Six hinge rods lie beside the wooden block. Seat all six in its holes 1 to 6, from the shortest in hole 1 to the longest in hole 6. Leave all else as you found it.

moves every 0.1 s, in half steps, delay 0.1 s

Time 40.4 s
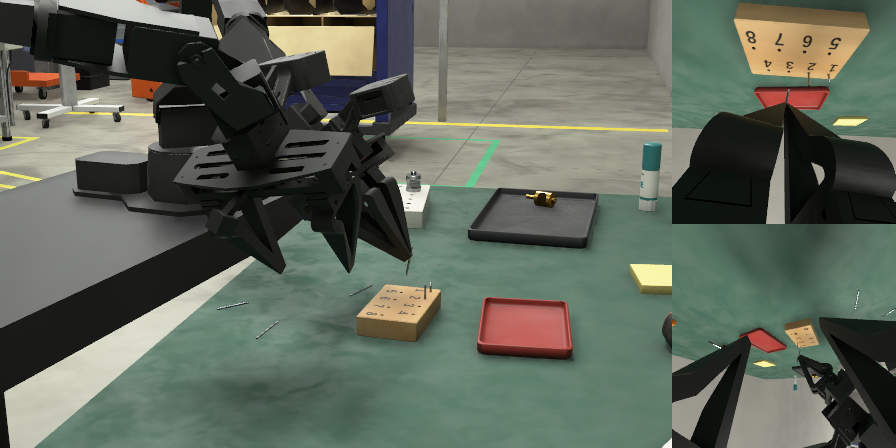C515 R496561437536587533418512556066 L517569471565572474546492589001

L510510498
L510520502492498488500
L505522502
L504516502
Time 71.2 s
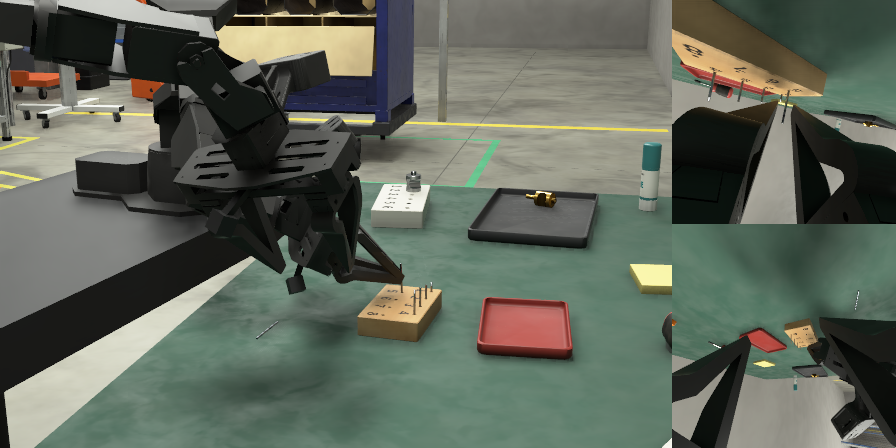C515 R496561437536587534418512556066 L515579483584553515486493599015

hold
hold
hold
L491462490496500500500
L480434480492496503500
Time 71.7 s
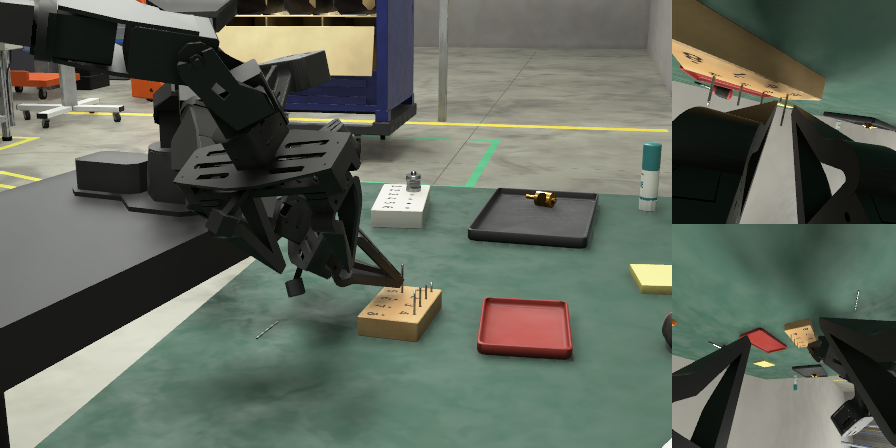C515 R496561437536587534418512556066 L515579483583553515486493599015

L471416472478488516500
L465408461459480530515
L463418460445472541500
L461436463442468549500
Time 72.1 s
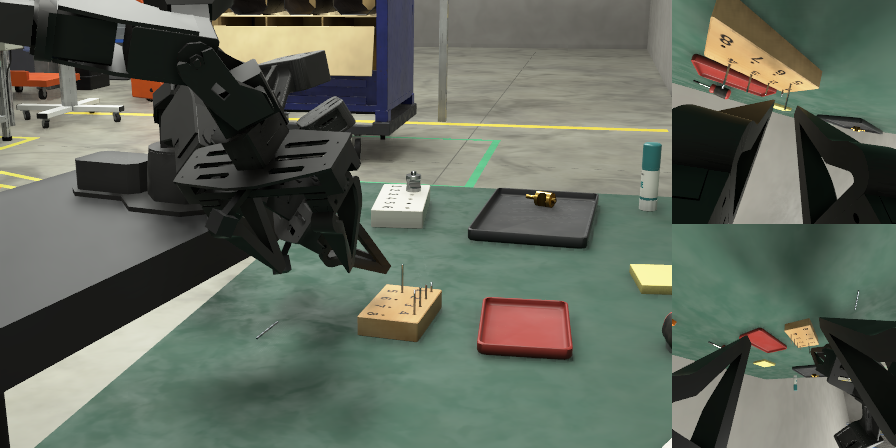C515 R496561437536587534418512556066 L509573480574566516478501598030

L461450463440466552500
L458456462439464554500
L453458462439464554500
L449460462441464555500
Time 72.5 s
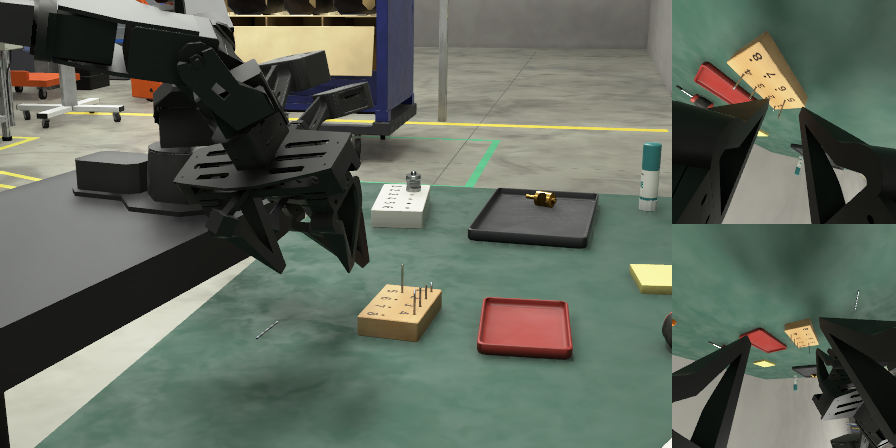C515 R496561437536587534418512556066 L502572477548588507457516589030

L449462462441466555500
L450466465441466555500
L455470469441466555500
L461470470442464553500
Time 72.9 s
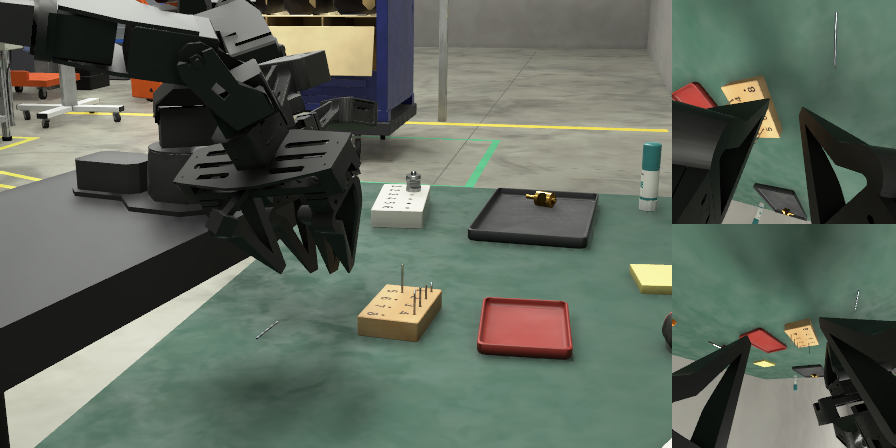C515 R496561437536587534418512556066 L493573472518598488435521573030

L465472471442464553500
L468474473442464553500
L476476476444466552500
L484478482447466551500
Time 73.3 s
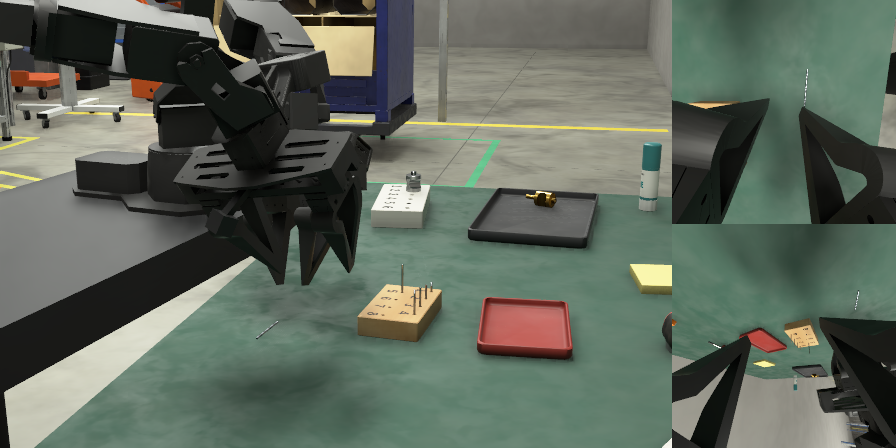C515 R496561437536587534418512556066 L487574469493593464418515555030

L491484490455468543500
L497492497465472535500
L501500498478480521500
L502506496
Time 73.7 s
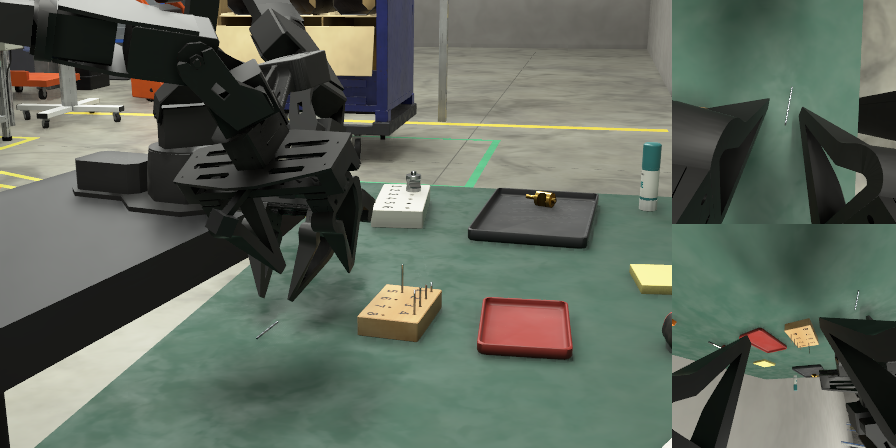C515 R496561437536587534418512556066 L486577469480582446409505541030

L502506496
L503508497
hold
L505498498497498501500
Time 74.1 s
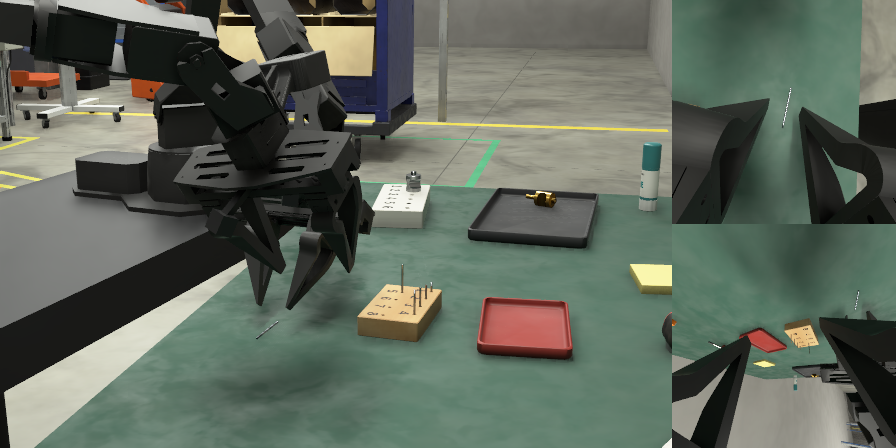C515 R496561437536587534418512556066 L485579469480580444408504539030

hold
L504494500
hold
L503494499
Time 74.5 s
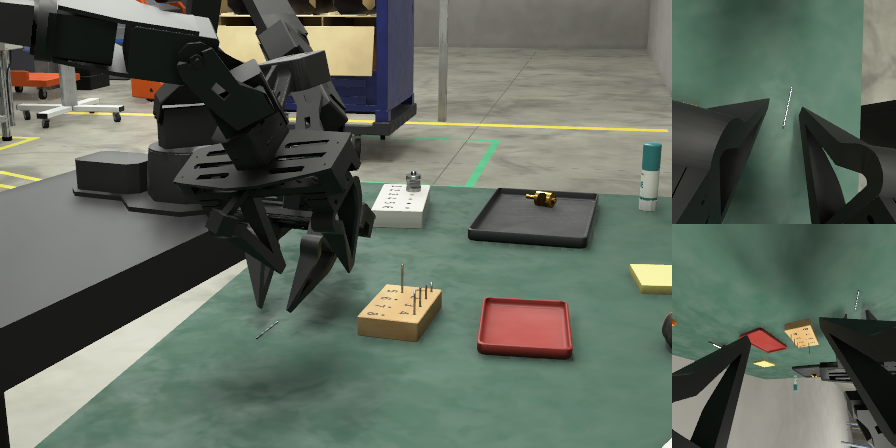C515 R496561437536587534418512556066 L485580469480580444408504539030

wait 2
L499500497498498499487
L493508497
L490512498
L491512496
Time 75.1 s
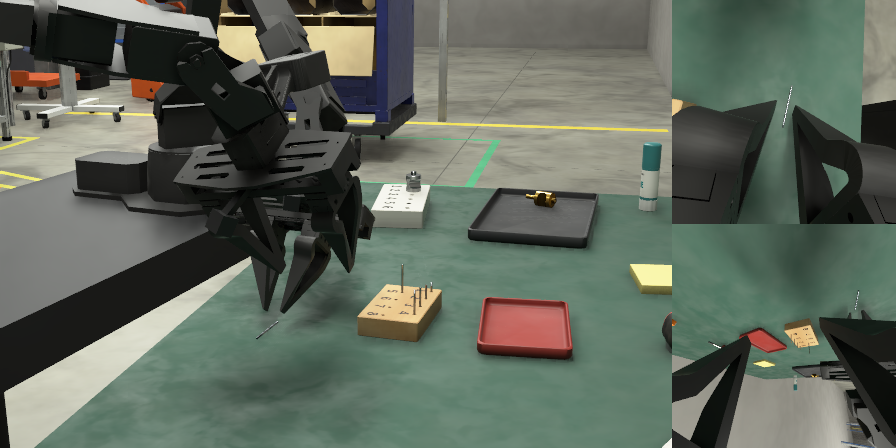C515 R496561437536587534418512556066 L485581470480580444407504538017

L493508495
L498506495
L502506496
L503504499
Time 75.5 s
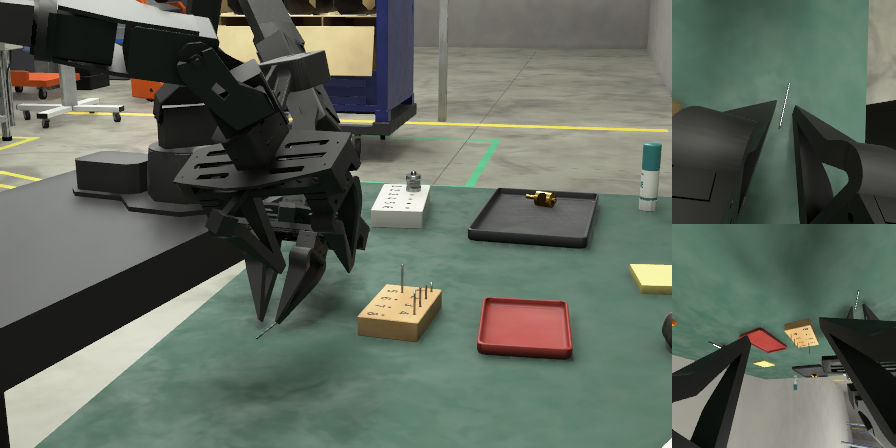C515 R496561437536587534418512556066 L484583469480580444408504538017

L503502499
hold
hold
L503498499498500499483
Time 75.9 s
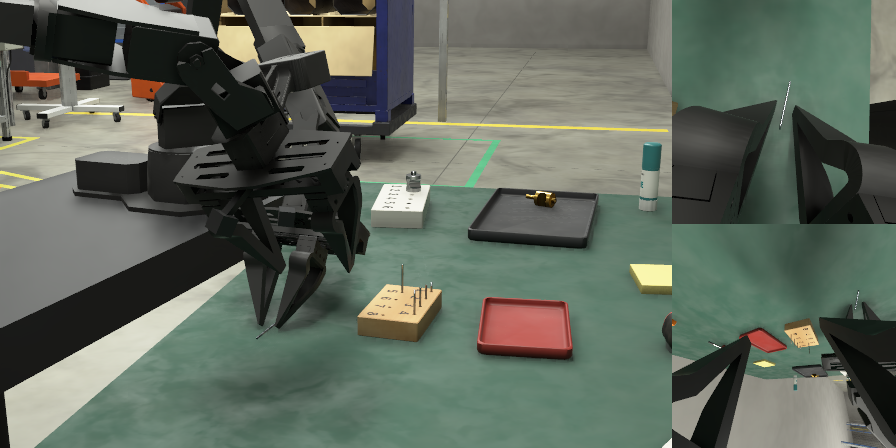C515 R496561437536587534418512556066 L484584469480580444408504538017

hold
hold
hold
hold
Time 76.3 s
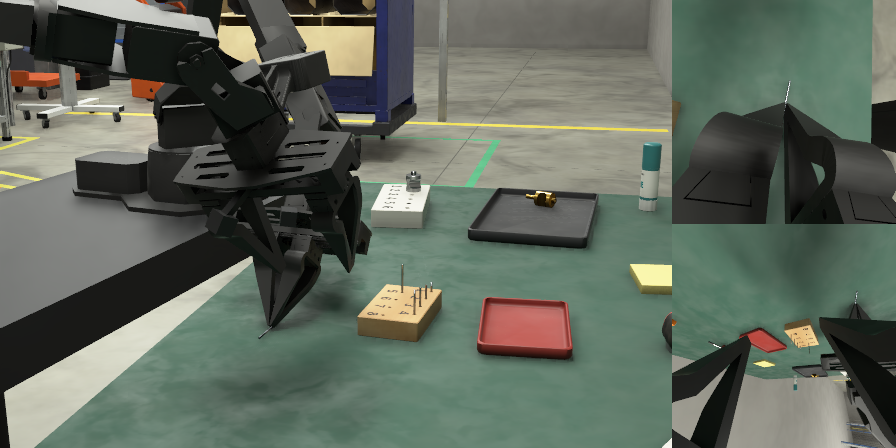C515 R496561437536587534418512556066 L485584469480580443408504538001

hold
L510460498498500499500
L521426496498502495500
L535402496501510483500
L550386491501520468500
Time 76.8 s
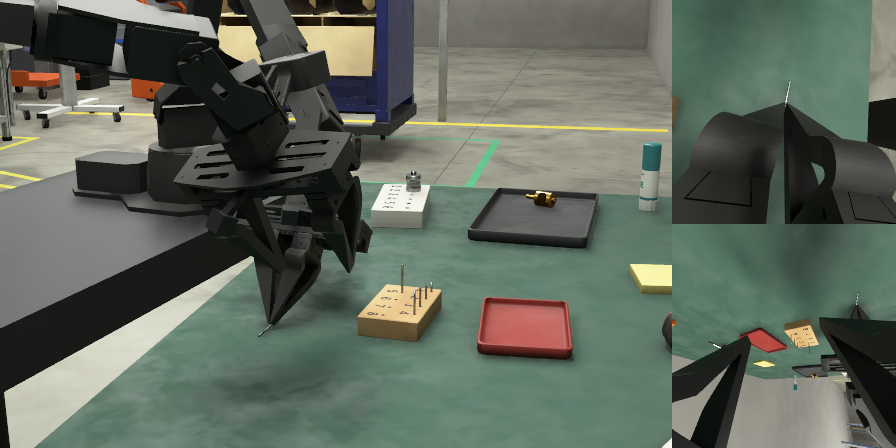C515 R496561437536587534418512556066 L486581470480582446408503539001

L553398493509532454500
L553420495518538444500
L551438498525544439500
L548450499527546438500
